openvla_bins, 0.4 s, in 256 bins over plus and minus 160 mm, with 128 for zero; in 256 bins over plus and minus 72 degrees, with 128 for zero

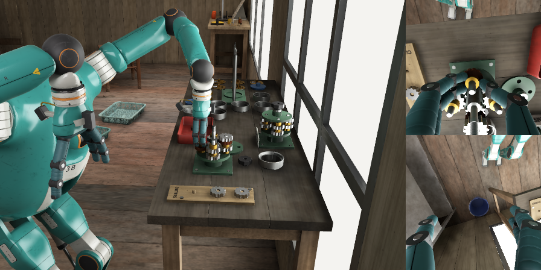R -244 73 781, 0 91 41, 33 -39 86, 126, tips 0 -75 146, 12 74 147, -12 74 147. L -4 18 1293, -1 92 40, 19 -39 90, 19, tips 0 18 145, 12 -18 146, -12 -18 145. Base. Camera 633, 1 -91 -41

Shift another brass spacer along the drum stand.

128 128 128 128 128 128 255 128 128 128 128 128 128 128 128 128 128 128 128 128 128 128 3 128 121 126 128 133 127 128 133 127 128 128 128
